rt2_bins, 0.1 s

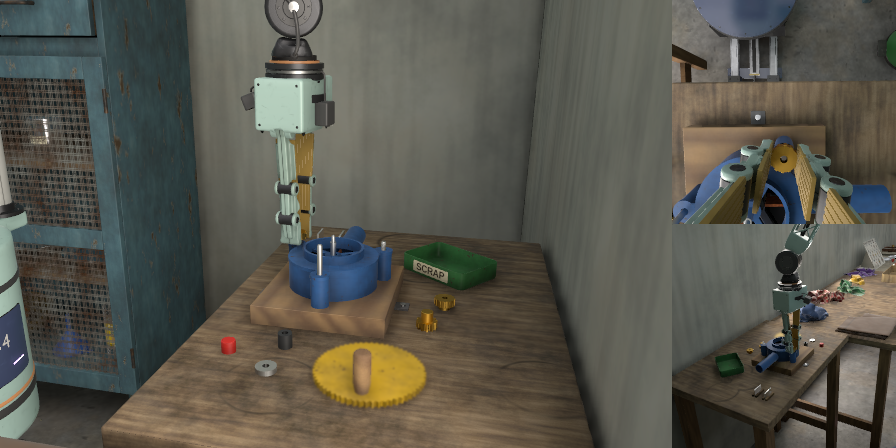R 597 172 107, 0 0 -100, 15 99 0, 28. Base. Camera 877 -734 407, -22 93 -30, 97 23 1

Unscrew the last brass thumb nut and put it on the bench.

0 128 128 128 128 128 128 192 128 128 128
